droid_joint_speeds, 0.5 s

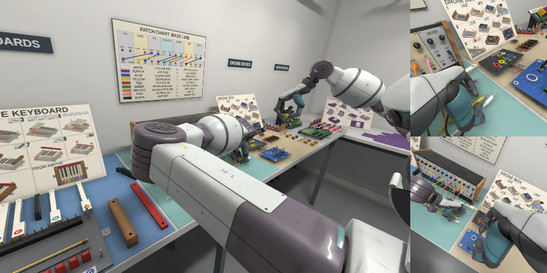R joints 150 81 -87 108 100 -87 28, 623 -441 234, -22 16 -96, 97 10 -21, 8, tips 24 38 133, 26 78 135, 9 54 93. L joints 130 11 -98 94 64 -53 81, 737 -286 -1, -15 -31 -94, -94 34 4, 8, tips 24 -38 133, 26 -78 135, 8 -54 93. Torso joints 281. Base. Camera 226 441 450, 70 -62 -36, -64 -76 7

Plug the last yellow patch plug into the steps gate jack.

[0.00, 0.00, 0.00, 0.00, 0.00, 0.00, 0.00, 0.94, 0.000, 0.000, 0.000, 0.000, 0.000, 0.000, 0.000, 0.000, 0.000, 0.00, 0.00, 0.00, 0.00, 0.00, 0.00, 0.00, 1.00, 0.000, -0.010, 0.000, 0.002, 0.011, -0.001, 0.000, 0.000, 0.000, 0.000, 0.000, 0.000, 0.000]
